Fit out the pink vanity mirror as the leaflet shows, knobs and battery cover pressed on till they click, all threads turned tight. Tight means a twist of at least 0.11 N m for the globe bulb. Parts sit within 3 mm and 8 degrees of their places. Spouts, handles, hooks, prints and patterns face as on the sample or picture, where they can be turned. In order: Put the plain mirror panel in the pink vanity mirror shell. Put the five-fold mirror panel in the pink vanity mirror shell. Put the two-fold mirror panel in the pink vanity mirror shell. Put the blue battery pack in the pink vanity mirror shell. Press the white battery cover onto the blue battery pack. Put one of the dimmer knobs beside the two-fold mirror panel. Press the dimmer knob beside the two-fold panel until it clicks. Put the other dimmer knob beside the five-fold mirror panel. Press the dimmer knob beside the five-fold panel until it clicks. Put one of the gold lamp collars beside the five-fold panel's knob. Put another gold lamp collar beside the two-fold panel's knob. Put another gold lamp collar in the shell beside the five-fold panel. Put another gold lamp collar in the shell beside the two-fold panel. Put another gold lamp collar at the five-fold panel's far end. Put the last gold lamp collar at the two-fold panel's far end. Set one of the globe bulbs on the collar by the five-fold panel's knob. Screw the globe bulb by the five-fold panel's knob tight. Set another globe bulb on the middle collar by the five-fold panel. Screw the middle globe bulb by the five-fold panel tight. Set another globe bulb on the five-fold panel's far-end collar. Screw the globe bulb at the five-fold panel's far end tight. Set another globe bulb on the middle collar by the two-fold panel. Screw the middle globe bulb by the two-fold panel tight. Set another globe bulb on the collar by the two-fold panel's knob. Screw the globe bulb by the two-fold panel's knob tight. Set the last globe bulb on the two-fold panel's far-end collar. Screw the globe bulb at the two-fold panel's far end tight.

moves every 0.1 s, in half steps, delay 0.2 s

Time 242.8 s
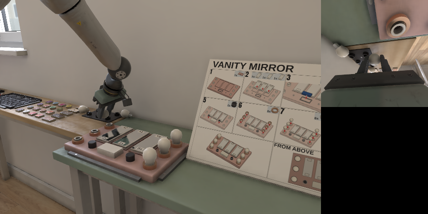C518 R441575467463584539442512420033e423466388

R502488458527448455500
R502494456525444451500
R502496456523444451500
R502498456521446450500
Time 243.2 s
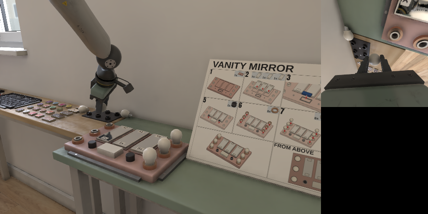C518 R441570459476586544483541411033e422457377

R502496456517444450500
R502496458515444448500
R502496458513444447500
R502494456512446447500
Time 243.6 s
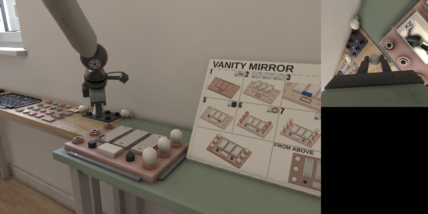C518 R442570449490586549538549422033e424451365

R502494456510446447500
R504496456508446447500
R502496460503450448500
R501496464503456452500
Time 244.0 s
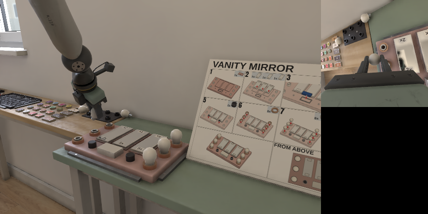C518 R442568439503584554582529451033e427449352

R500502472501464462500
R503514480499478476500
R501518490500488486500
R501514496
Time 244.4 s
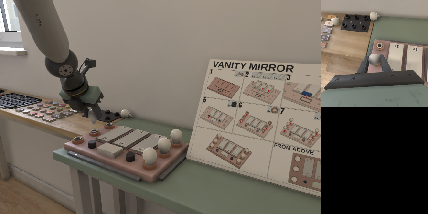C518 R442569433512581557597503475033e427448347

R500510498
hold
R500502500
hold
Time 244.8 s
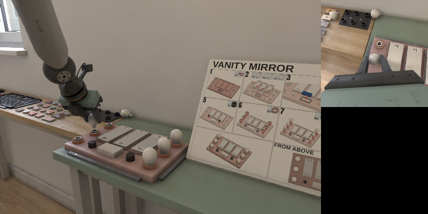C518 R442571433513581558597500477033e429450348

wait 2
R500508500
R500518502
R498520502
R498516500
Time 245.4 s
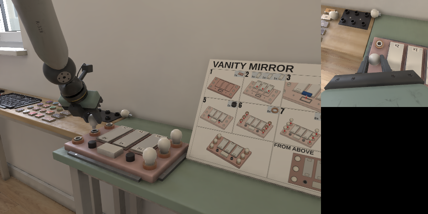C518 R442573433513581558597500477033e430451349

R500510498
hold
R500502500
hold
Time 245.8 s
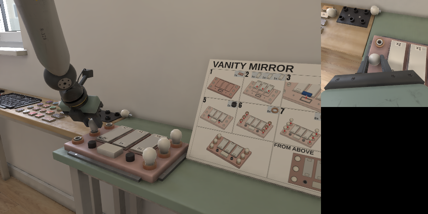C518 R442575433513580558597500477033e432452349

R500502500500500500510
hold
hold
hold
R500500500498498498500
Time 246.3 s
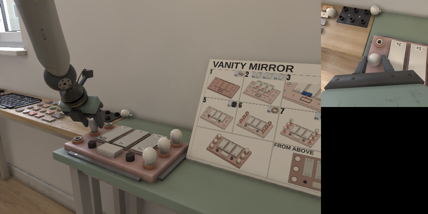C518 R442576433513580558597500477043e432453349

R500502498485486494500
R500502498469474492500
R498498500462458485500
R498498500457432476500
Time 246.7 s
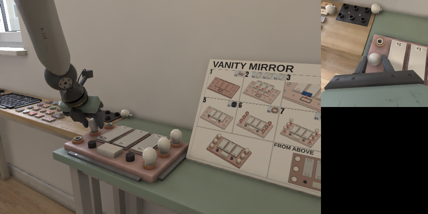C518 R442576432511585552599496485043e425449356

R500498498453414475500e438494566
R501498496452406481500
R501500496455404488500
R501502496458402494500e513524536
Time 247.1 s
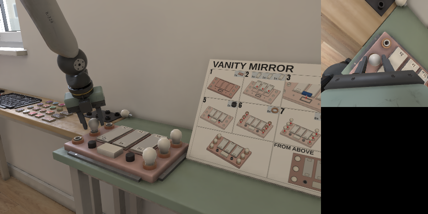C518 R442576432505596526590484541043e413447369

R498502498468402498500
R500500498484402498500
R502500498496402499500
R500500500500402500500
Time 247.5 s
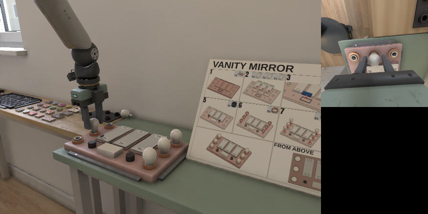C518 R442576432500600501535499594043e417452374

R500500500500402500500
R498500500500402500500
R500500500500402500500e525510483
R500500500500402500500
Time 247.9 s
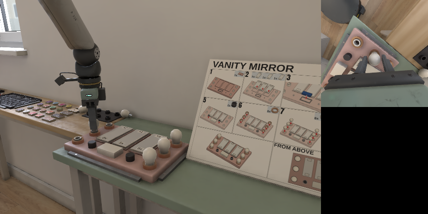C518 R442576431500600500462500592043e424454369

R500500500500414500500
R500502500500436502500
R500500500500462502500
R500500500500484500500e511504491
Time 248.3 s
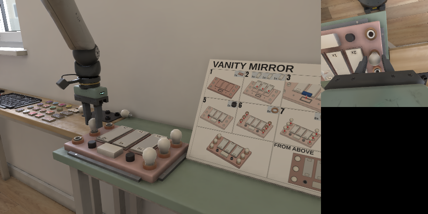C518 R442576431500600500412500548043e429456366

hold
hold
hold
R500500500500500500494
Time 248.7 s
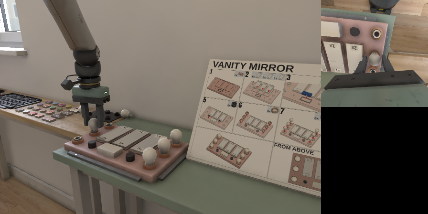C518 R442576431500600500407500537043e431457365

hold
R500500500500500500494
hold
R500500500500500500494
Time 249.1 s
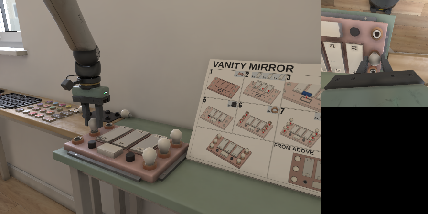C518 R442576431500600500407500537034e431457365

hold
R500500500500518500500
R500500500500552500500
R500500500500580500500
R500500500500598500500
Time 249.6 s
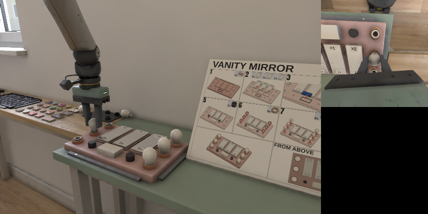C518 R442576431500600500415500553033e429456366

R500500500500606500500
R500500500500608500500
R500500500500608500500
R500500500500608500500
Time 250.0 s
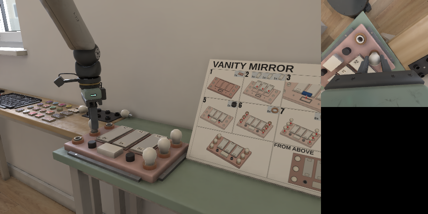C518 R442576431500600500477500597033e423454370

R500500500500608500500
R500500500500608498500e462492525
R500500500500608498500
R500500500500608500500
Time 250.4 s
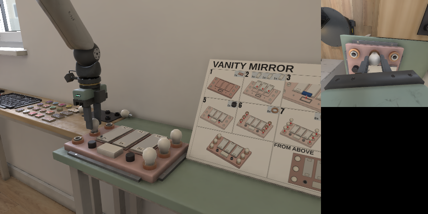C518 R442576431500600500556500583033e416452375

R500500500500610500500
R500500500500610500500
R500500500500608500500
R500500500500608500500
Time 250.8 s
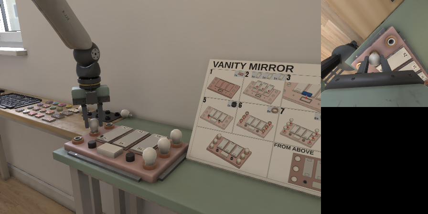C518 R442576431500600500599500514033e410451379

R500500500500608500500e464502523
R500500500500608500500
R500500500500608500500
R500500500500608500500
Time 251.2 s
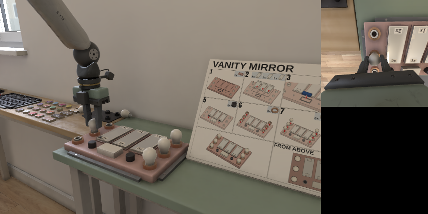C518 R442576431500600500577500437033e402451384

R500500500500608500500
R500500500500610500500
R500500500500610500500
R500500500500608500500
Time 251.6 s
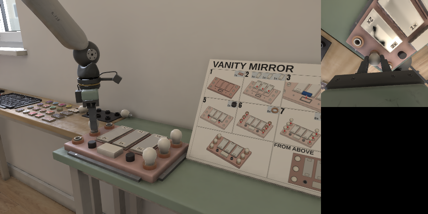C518 R442576431500600500505500400033e396452388

R500500500500608500500
R500500500500608500500e464514527
R500500500500608500500
R500502500500608500500
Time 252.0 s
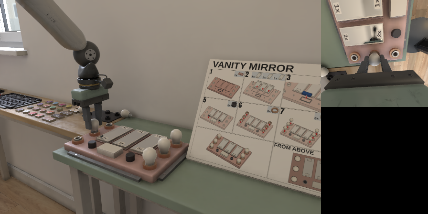C518 R442576431500600500430500429033e389455393

R500502500500608500500
R500502500500608500500
R500502500500602500500
R500502500500590500500
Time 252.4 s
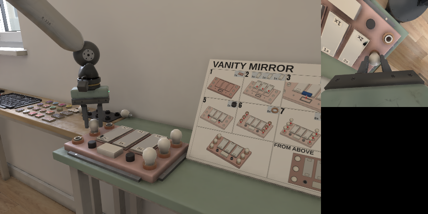C518 R442577431500600500401500513033e382458399

R500500500500566500500
R500500500500530500500
hold
hold
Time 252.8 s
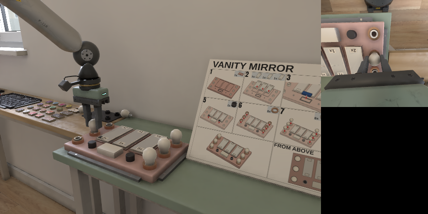C518 R442577431500600500413500550033e378461402

R500500500500500500510
R500500500500500500509
hold
hold
R500500500500494500500
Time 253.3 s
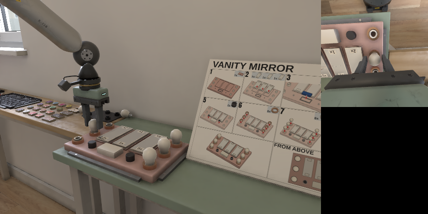C518 R442577431500600500413500550042e378461402

R500500500500466500500e507496497
R500500500500432500500
R500500500500408500500
R500500500500396500500
